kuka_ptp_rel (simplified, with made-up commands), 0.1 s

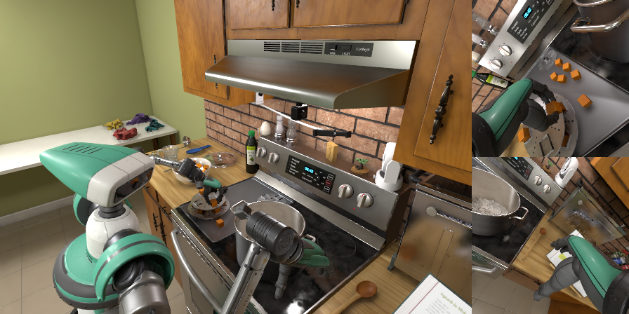R joints -50 80 110 105 95 -105 6, 329 -497 284, 0 0 -100, 100 0 0, 96, tips 15 -12 123, 21 106 124, 4 106 125, -13 107 122, -28 104 102. L joints 106 53 -85 127 65 -84 63, 465 120 100, 2 10 -100, -99 16 0, 21, tips 15 -28 124, 24 -64 125, 6 -64 125, -10 -40 59, -21 -40 54. Torso joints 232. Base. Camera -17 -777 784, 51 75 -42, 82 -57 -3

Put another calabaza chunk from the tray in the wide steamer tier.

R: PTP_REL {A1 0.03, A2 -0.03, A3 0.04, A4 0.06, A5 0.02, A6 -0.04, A7 0.03}
L: PTP_REL {A1 -0.05, A2 0.00, A3 -0.03, A4 -0.69, A5 -0.36, A6 -1.01, A7 1.50}
L: GRIP(5.6)
L: SET_thumb({thumb_x 0.0, thumb_y 1.5, thumb_z 0.5})
L: SET_ring({ring_x 0.1, ring_y -0.9, ring_z -1.2})
